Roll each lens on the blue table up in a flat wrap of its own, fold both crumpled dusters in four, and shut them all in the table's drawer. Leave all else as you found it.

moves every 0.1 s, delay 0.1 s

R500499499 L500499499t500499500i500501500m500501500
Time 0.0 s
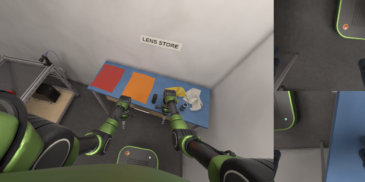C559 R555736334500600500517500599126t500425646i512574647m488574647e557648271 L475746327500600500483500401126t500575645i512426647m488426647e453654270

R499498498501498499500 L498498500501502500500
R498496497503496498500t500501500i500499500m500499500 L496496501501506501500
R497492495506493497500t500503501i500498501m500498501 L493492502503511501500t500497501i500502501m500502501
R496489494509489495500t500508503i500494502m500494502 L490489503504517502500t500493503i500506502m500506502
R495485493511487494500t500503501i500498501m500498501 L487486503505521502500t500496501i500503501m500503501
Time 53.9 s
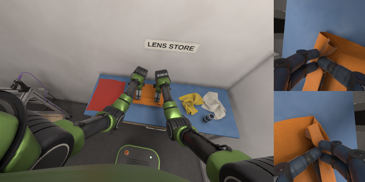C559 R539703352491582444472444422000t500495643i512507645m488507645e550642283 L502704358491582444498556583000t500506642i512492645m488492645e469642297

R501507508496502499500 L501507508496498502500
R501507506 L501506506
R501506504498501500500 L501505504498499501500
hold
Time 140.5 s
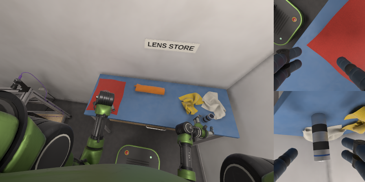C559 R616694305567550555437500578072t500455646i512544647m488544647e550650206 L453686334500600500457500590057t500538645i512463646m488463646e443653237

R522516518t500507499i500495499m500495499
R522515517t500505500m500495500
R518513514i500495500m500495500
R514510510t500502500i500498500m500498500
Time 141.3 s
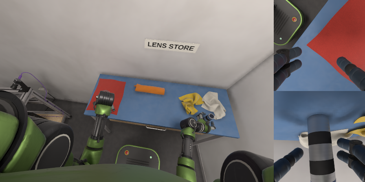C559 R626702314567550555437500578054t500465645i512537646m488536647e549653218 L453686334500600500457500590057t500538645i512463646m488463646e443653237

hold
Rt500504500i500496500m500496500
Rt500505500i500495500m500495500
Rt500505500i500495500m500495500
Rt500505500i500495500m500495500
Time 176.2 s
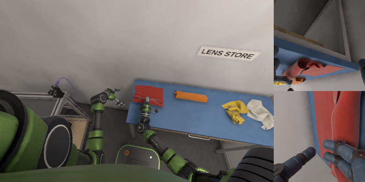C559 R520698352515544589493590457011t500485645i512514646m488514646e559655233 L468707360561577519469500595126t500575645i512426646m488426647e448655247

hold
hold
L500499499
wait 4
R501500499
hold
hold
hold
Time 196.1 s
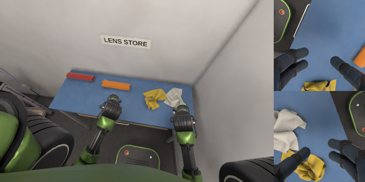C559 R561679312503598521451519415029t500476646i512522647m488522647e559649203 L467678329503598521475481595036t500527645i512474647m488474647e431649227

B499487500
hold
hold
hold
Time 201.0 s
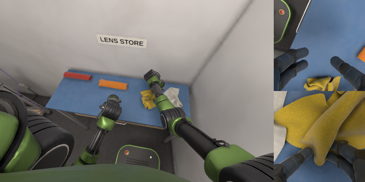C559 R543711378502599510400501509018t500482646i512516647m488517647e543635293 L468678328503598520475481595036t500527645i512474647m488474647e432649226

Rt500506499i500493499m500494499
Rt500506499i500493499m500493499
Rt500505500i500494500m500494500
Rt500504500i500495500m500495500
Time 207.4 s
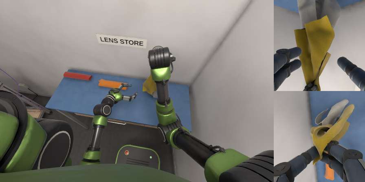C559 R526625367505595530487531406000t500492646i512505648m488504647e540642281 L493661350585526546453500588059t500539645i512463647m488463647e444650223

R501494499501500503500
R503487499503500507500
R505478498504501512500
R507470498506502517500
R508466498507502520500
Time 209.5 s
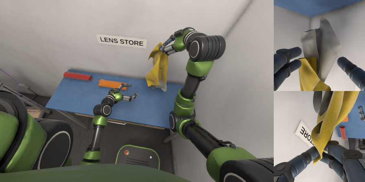C559 R532591367450570552457532416000t500492646i512505648m488504647e554638291 L493661350585526546453500588059t500539645i512463647m488463647e444650223

hold
hold
hold
hold
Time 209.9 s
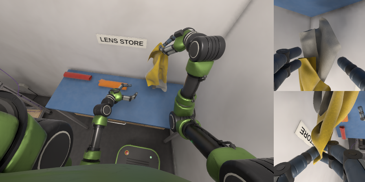C559 R532591367450570552457532416000t500492646i512505648m488504647e554638291 L493661350585526546453500588059t500539645i512463647m488463647e444650223

hold
hold
hold
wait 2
L504503504499503499500m500501500
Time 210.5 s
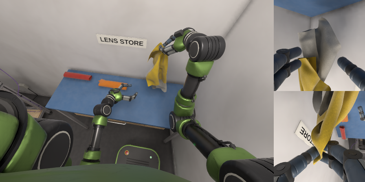C559 R532591367450570552457532416000t500492646i512505648m488504647e554638291 L493661350585526546453500588059t500539645i512463647m488463647e444650223

L510508509498506498500t500497500i500503500m500503500
L518514517495511497500t500495500i500504500m500504500
L525518523494514495500t500497500i500503500
L531520526492517495500t500497500i500503500m500503500
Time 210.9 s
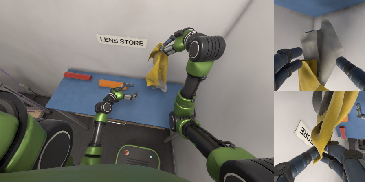C559 R532591367450570552457532416000t500492646i512505648m488504647e554638291 L496664353589525539459504591053t500536645i512465647m488465647e444651228

L535520526492518494500t500492499i500507499m500507499
L539518524492518494500t500497500i500502500m500502500
L541516522492517494500t500492499i500506499m500506499
L543513520493515494500t500501500i500500501m500500501
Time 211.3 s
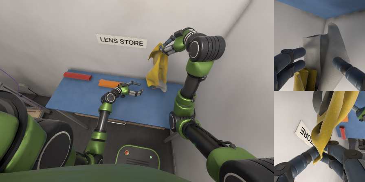C559 R532591367450570552457532416000t500492646i512505648m488504647e554638290 L507670360596522520477514596044t500531645i512469646m488470647e446655244

L544511519494512494500t500500501i500501500m500501500
L545509515495510495500t500503501i500499500m500499500
L547508510495509495500
L548505503
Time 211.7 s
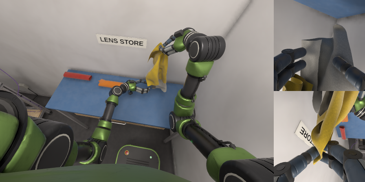C559 R532591367450570552457532416000t500492646i512505648m488504647e554638290 L521674366599516505492521597043t500531646i512470646m488471647e448655260

L547503498498504498500
L540501495
L531500495
L519500496
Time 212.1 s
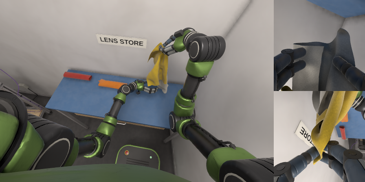C559 R532591367450570552457532416000t500492646i512505648m488504647e553638290 L535675366599514500497524597044t500531646i512470646m488470646e451654267

hold
L503499498
hold
hold
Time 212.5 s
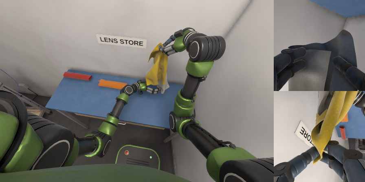C559 R532591367450570552457532416000t500492646i512505648m488504647e553638290 L538675365599514500497524597044t500531646i512470646m488470646e452654268

hold
hold
hold
L499499500
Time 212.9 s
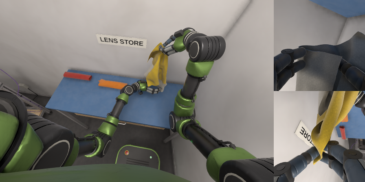C559 R532591367450570552457532416000t500492646i512505648m488504647e553638290 L538675365599514500497524597044t500531646i512470646m488470646e452654268

hold
hold
hold
hold
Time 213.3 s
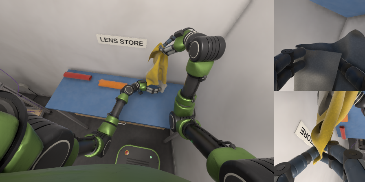C559 R532591367450570552457532416000t500492646i512505648m488504647e553638290 L538675365599514500497524597044t500531646i512470646m488470646e452654268

hold
hold
hold
hold
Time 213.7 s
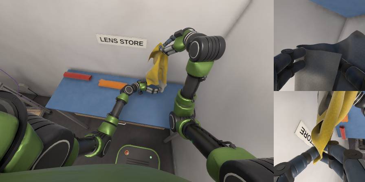C559 R532591367450570552457532416000t500492646i512505648m488504647e553638290 L538675365599514500497524597044t500531646i512470646m488470646e452654268

hold
hold
hold
hold
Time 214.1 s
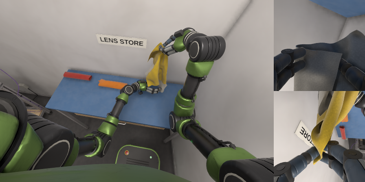C559 R532591367450570552457532416000t500492646i512505648m488504647e553638290 L538675365599514500497524597044t500531646i512470646m488470646e452654268

hold
hold
hold
hold
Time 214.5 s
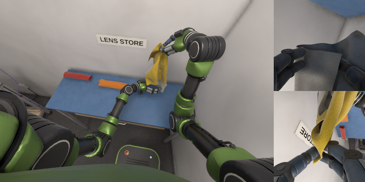C559 R532591367450570552457532416000t500492646i512505648m488504647e553638290 L538675365599514500497524597044t500531646i512470646m488470646e452654268

hold
hold
hold
hold
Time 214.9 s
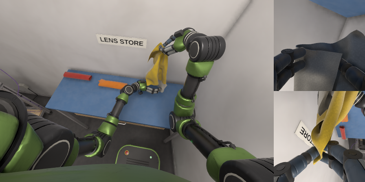C559 R532591367450570552457532416000t500492646i512505648m488504647e553638290 L538675365599514500497524597044t500531646i512470646m488470646e452654268

hold
hold
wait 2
L500500500500501500500t500498500i500501500m500501500
L500500501499502501500t500495499i500503500m500503500
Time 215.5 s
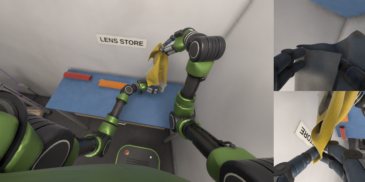C559 R532591367450570552457532416000t500492646i512505648m488504647e553638290 L538675365599514500497524597044t500531646i512470646m488470646e452654268

L501500502499503501500t500487496i500509498m500509498
L501499502499504501500t500480493i500515496m500516496
L501500502499504501500t500480493i500516496m500517496
L501499502498504501500t500485495i500513497m500513497
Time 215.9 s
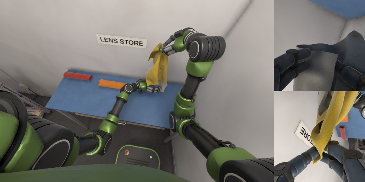C559 R532591367450570552457532416000t500492646i512505648m488504647e553638290 L538675366599515497500525597017t500515641i512481644m488481644e453654270

L501499502498504501500t500491498i500510498m500510498
L501499502498504501500t500493499i500508498m500508498
L501500501499504501500t500495500i500507499m500507499
L501500502499504501500t500495499i500506499m500506499
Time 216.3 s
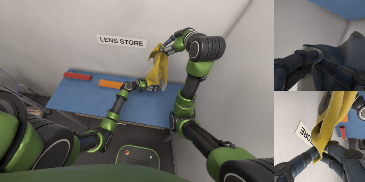C559 R532591367450570552457532416000t500492646i512505648m488504647e553638290 L538675367598516492503527596000t500504638i512491642m488492642e454653273

L501500502499504501500t500494498i500507498m500508498
L501499502498504501500t500492497i500508497m500508497
L501499502498504501500i500508498m500509497
L501499502t500492497
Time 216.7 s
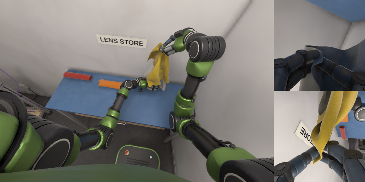C559 R532591367450570552457532416000t500492646i512505648m488504647e553638290 L539676368598516488507529596000t500504640i512493643m488492643e455652276

L501499502499503501500i500509497
L501500501499503501500t500491496m500510496
L501500501499503501500t500490496i500509496
hold
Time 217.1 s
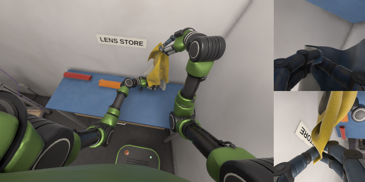C559 R532591367450570552457532416000t500492646i512505648m488504647e553638290 L539676369597517484510530595000t500504640i512493644m488493644e455652278

Li500510496
Lt500490495m500511495
hold
Lm500512495
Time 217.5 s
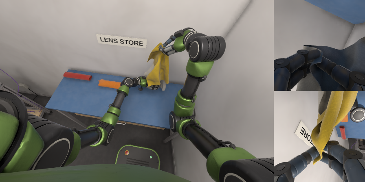C559 R532591367450570552457532416000t500492646i512505648m488504647e553638290 L539676369597517483511531595000t500503641i512493644m488492644e456651280

hold
hold
hold
Lt500489495
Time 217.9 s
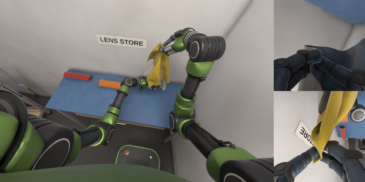C559 R532591367450570552457532416000t500492646i512505648m488504647e553638290 L539676369597517483511531595000t500503641i512493644m488493645e456651280

hold
hold
Li500511495
hold
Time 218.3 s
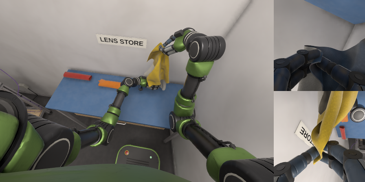C559 R532591367450570552457532416000t500492646i512505648m488504647e553638290 L539676369597517483511531595000t500503641i512493644m488492645e456651280

hold
hold
hold
hold
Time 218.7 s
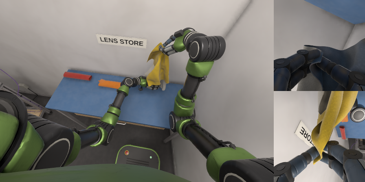C559 R532591367450570552457532416000t500492646i512505648m488504647e553638290 L539676369597517483511531595000t500503641i512493644m488492645e456651280

hold
hold
hold
hold
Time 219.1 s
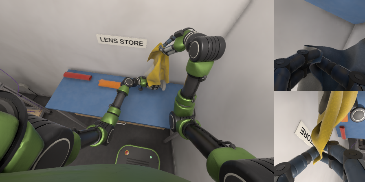C559 R532591367450570552457532416000t500492646i512505648m488504647e553638290 L539676369597517483511531595000t500503641i512493644m488492645e456651280

hold
hold
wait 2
L494499498501499502500
R501500498 L487498496502498504500
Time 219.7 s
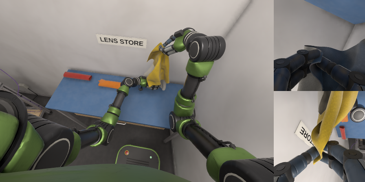C559 R532591367450570552457532416000t500492646i512505648m488504647e553638290 L539676369597517483511531595000t500503641i512493644m488492645e456651280

R503501498 L477497494504496508500
R504502498 L470496493506494510500
R505502498 L465494492507493512500
R505502497 L464493492507493512500
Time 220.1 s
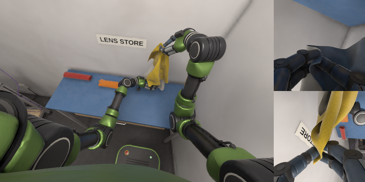C559 R532592367450570552457532416000t500492646i512505648m488504647e554638290 L534675368596524487506528596000t500503641i512493644m488492645e454653275

R506502497 L463492491507493513500
R507502497 L463492491507493513500
R508502498 L463491491507493513500
R508502498 L464490491507493513500
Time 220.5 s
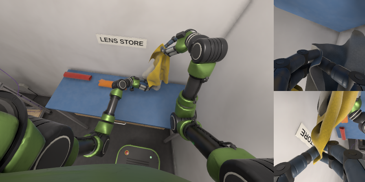C559 R534592366450570552457532416000t500492646i512505648m488504647e555639289 L522674366593537497495521598000t500503641i512493644m488492645e450654267

R508502497 L464489491507493514500
R509502497 L464489491507493514500
R509501497 L464489491506494513500
R510501497 L464488491504495511500
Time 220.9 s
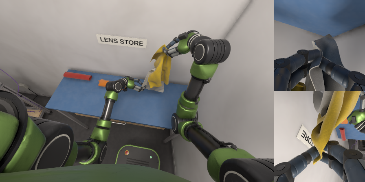C559 R537593366450570552457532415000t500492646i512505648m488504647e557639288 L511671364586550507485512598000t500503641i512493644m488492645e448655259

R510501497500500499500 L465488491502497510500m500513494
R510501497499501498500 L465487492501498510500
R511501496 L465485492501499509500
R511500496499501498500 L465484492500499509500
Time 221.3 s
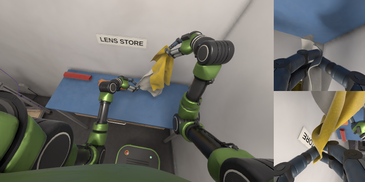C559 R540594366451570552457532416000t500492646i512505648m488504647e558640288 L500668362579560512480506598000t500503641i512493644m488493645e447655254

R512500495 L466483492500499509500
R513500495499501498500 L467482492500498509500i500511495
R514500495 L467481492500498509500
R514500495499501498500 L468480492500498509500
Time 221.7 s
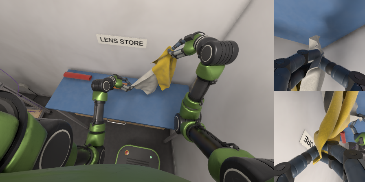C559 R543594365452571551457532416000t500492646i512505648m488504647e560640288 L489663359573567514478504598000t500503641i512493644m488493645e447655254

R514499495 L468479492499499509500
R515499495499500498500 L468478492499499509500
R516499494500501498500 L469478492499499509500
R516498494500501498500 L469479492500499509500
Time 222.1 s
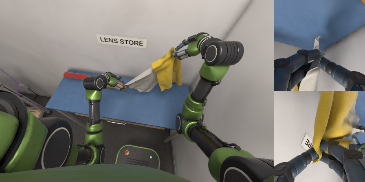C559 R547595364454573551457532415000t500492646i512506648m488504647e562640287 L479657357567573515476502597000t500503641i512493644m488492645e447655255

R514498495500501498500 L474482493500499508500t500489494
R512497496 L479486494500499506500m500513494
R509496497
R507496498
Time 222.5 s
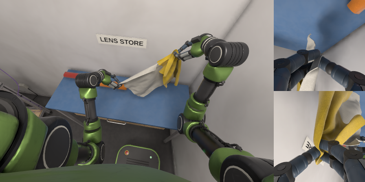C559 R551596362455574550458532415000t500494645i512506649m488507649e564640287 L471650356560578516475499597000t500503641i512493644m488492645e447655259

hold
L497501499
hold
hold
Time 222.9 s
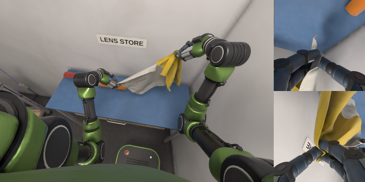C559 R552596362455574550458532415000t500494645i512506649m488507648e564640287 L470649355560579516475499597000t500503641i512493644m488492645e447655259

hold
hold
hold
hold
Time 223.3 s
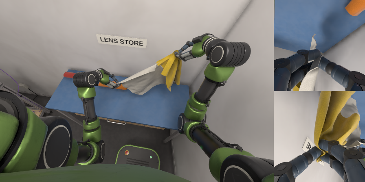C559 R552596362455574550458532415000t500494645i512506649m488507648e564640287 L470649355559579516475499597000t500503641i512493644m488492645e447655259

hold
hold
hold
hold
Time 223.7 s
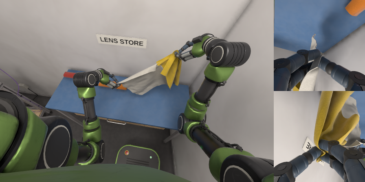C559 R552596362455574550458532415000t500494645i512506649m488507648e564640287 L470649355559579516475499597000t500503641i512493644m488492645e447655259

hold
hold
hold
hold
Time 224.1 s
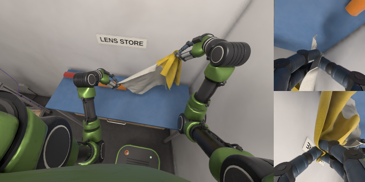C559 R552596362455574550458532415000t500494645i512506649m488507648e564640287 L470649355559579516475499597000t500503641i512493644m488492645e447655259

hold
hold
hold
hold
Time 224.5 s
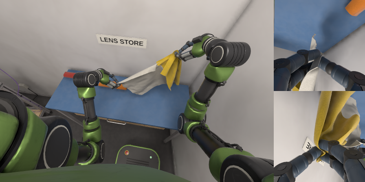C559 R552596362455574550458532415000t500494645i512506649m488507648e564640287 L470649355559579516475499597000t500503641i512493644m488492645e447655259

hold
hold
hold
hold
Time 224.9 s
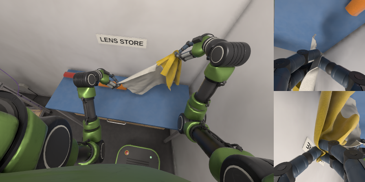C559 R552596362455574550458532415000t500494645i512506649m488507648e564640287 L470649355559579516475499597000t500503641i512493644m488492645e447655259

hold
hold
hold
hold
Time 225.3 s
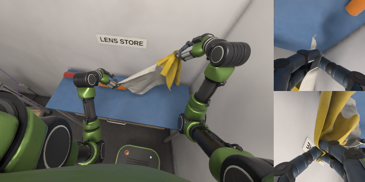C559 R552596362455574550458532415000t500494645i512506649m488507648e564640287 L470649355559579516475499597000t500503641i512493644m488492645e447655259

hold
hold
hold
hold
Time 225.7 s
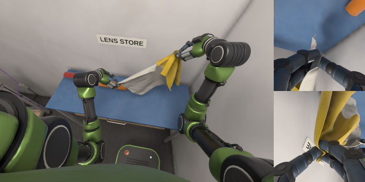C559 R552596362455574550458532415000t500494645i512506649m488507648e564640287 L470649355559579516475499597000t500503641i512493644m488492645e447655259

hold
R505495498 L496503498
R507494499t500518490i500481490m500481491 L494504498t500482489i500517491m500519490
R509493499t500526483i500473485m500474486 L493505498t500481488i500518491m500520490
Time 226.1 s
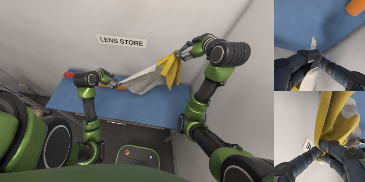C559 R552596362455574550458532415000t500494645i512506649m488507648e564640287 L470649355559579516475499597000t500503641i512493644m488492645e447655259

R510492499t500528481i500471483m500472484 L492506498
R510491499 L491507498t500481488i500519491
R511491499 L491507498m500521489
Rt500527481 L491507498i500519490
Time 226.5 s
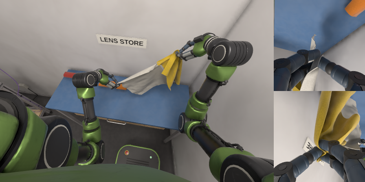C559 R553595362455574550458532415000t500496645i512506649m488507648e565639288 L469650355560578516475499597000t500503641i512494645m488492645e447655258

hold
Rm500471483
hold
hold
